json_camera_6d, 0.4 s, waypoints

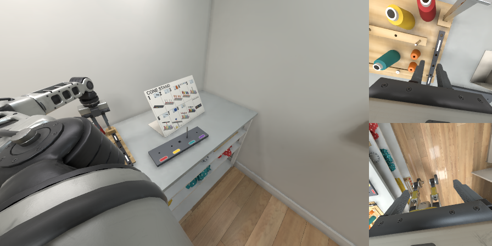R 352 118 112, 0 79 62, 65 47 -60, 110. L -417 11 629, 0 79 61, 78 -38 50, 30. Base. Head 49 38. Camera 553, 0 -79 -62
{"right": {"position": [0.352, 0.118, 0.112], "rotation": [0.760, -0.399, 0.513, 0.650, 0.469, -0.598], "gripper": 0.110}, "left": {"position": [-0.417, 0.011, 0.629], "rotation": [-0.628, -0.471, 0.619, 0.778, -0.385, 0.497], "gripper": 0.030}, "base": [0.000, 0.000, 0.000], "head": [0.863, 0.663]}

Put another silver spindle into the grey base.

{"right": {"position": [0.352, 0.118, 0.111], "rotation": [0.760, -0.400, 0.513, 0.650, 0.469, -0.598], "gripper": 0.110}, "left": {"position": [-0.475, 0.015, 0.625], "rotation": [-0.628, -0.474, 0.617, 0.778, -0.382, 0.498], "gripper": 0.030}, "base": [0.000, 0.000, 0.000], "head": [0.863, 0.663]}
